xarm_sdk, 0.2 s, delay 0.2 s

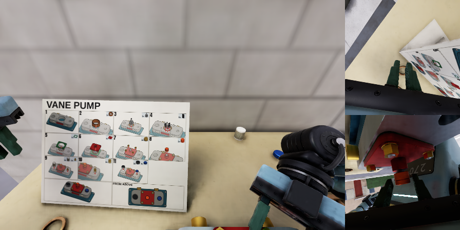R 281 -141 135, -62 63 -46, -71 -70 0, 44. L 441 386 186, 1 0 -100, 50 -87 0, 14. Base. Camera 236 0 407, 86 0 -51, 0 -100 0
right.set_servo_cartesian([281.3, -141.0, 135.0, -179.7, 62.8, -45.1])
right.set_gripper_position(337)
left.set_servo_cartesian([441.1, 386.0, 186.0, 179.9, -0.4, 29.9])
left.set_gripper_position(107)
base.move(0.0, 0.0, 0.0)

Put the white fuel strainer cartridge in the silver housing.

right.set_servo_cartesian([281.3, -141.0, 145.4, -179.7, 62.8, -45.1])
left.set_servo_cartesian([441.1, 386.0, 185.6, 179.9, -0.4, 29.9])
